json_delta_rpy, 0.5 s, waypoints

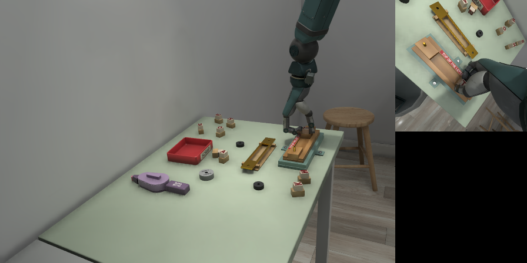R 343 -256 50, -57 3 -82, 82 -9 -57, 11, tips 16 44 123, 23 69 98, 5 71 104. Base. Camera 313 731 473, 33 -86 -39, -94 -32 -10

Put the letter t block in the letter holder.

{"arm": {"position": {"x": 0.2, "y": 0.0, "z": -0.2}, "rotation": {"roll": 0.2, "pitch": 0.0, "yaw": 0.0}, "grip": 0.29, "thumb": {"thumb_x": -0.2, "thumb_y": -16.8, "thumb_z": 0.7}, "index": {"index_x": 0.0, "index_y": 0.8, "index_z": 0.1}, "middle": {"middle_x": 0.1, "middle_y": -0.5, "middle_z": 0.2}}, "base": {"forward": -0.1, "left": 0.0, "turn_left": 0.0}}
